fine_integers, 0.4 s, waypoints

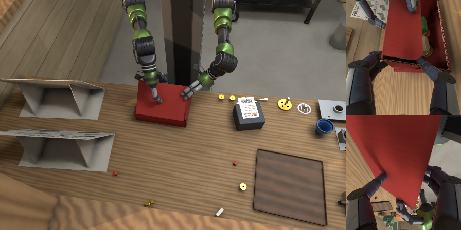R 503 3 146, -7 27 -96, -100 -3 7, 74, tips 0 -45 145, 12 47 147, -12 45 146. L 493 116 131, 53 -69 -48, -65 3 -76, 59, tips 0 38 146, 12 -39 147, -12 -38 147. Base. Camera 1139 217 1057, -49 -13 -86, -19 98 -4
50345,301,14606,-21220,20824,3662,7387,0,-4513,14497,1152,4657,14682,-1151,4511,14628,49263,11571,13096,-14597,22053,-15549,5916,0,3765,14552,1152,-3898,14682,-1151,-3823,14702,0,0,0

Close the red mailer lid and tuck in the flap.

50474,206,14502,-21137,20727,3526,7061,0,-4531,14498,1151,3857,14682,-1152,4410,14591,49203,11547,13158,-14544,22181,-15428,5926,0,3865,14552,1151,-4016,14675,-1152,-3932,14700,-8,50,-5
